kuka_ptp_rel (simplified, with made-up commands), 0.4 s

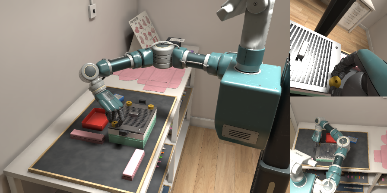R joints 90 9 -96 61 126 -103 -117, 508 38 112, -1 -1 -100, -99 15 1, 19, tips 15 27 125, 25 61 126, 6 63 125, -10 43 56, -22 42 51. Torso joints 642. Base. Camera 20 855 743, 35 -81 -48, -91 -41 2

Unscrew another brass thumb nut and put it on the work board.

PTP_REL {A1 0.66, A2 15.51, A3 -0.08, A4 19.41, A5 1.14, A6 30.46, A7 42.06}
GRIP(28.5)
SET_thumb({thumb_x 0.9, thumb_y -6.5, thumb_z 0.4})
SET_index({index_x -0.6, index_y 5.4, index_z 0.3})
SET_middle({middle_x 0.1, middle_y 5.4, middle_z 0.2})
SET_torso({t1 2.8})
SET_base({forward 0.1, left 0.1, turn_left 0.05})
